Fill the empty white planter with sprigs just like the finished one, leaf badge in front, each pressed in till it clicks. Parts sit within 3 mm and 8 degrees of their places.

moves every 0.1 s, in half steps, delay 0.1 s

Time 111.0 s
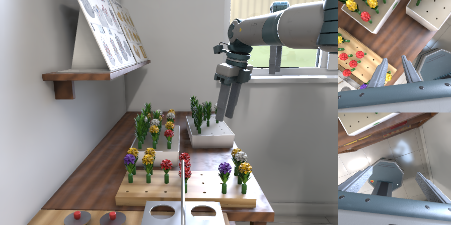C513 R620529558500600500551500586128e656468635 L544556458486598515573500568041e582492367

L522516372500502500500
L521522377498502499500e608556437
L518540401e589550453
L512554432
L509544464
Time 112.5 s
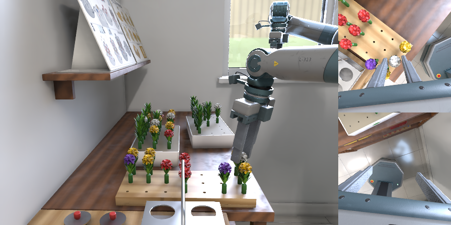C513 R620529558500600500550500586128e656468635 L549577426486598515574500567041e611506349

hold
L504498501500500500482
hold
hold
hold
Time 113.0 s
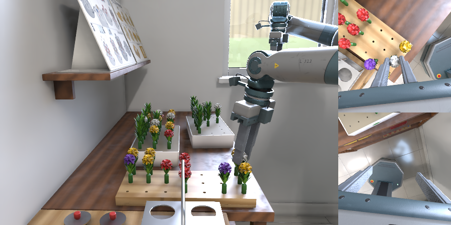C513 R620529558500600500551500586128e656468635 L549577426486598515574500567029e611506349

hold
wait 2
L502496501500500500496
L502484501
L502460501
L502430501e497502500
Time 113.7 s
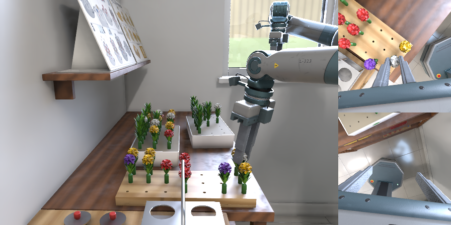C513 R620529558500600500551500586128e656468635 L549577426487598515574500567026e611506349

L502406501e493504502
L502392507
L501382516
L502388538
L499406569
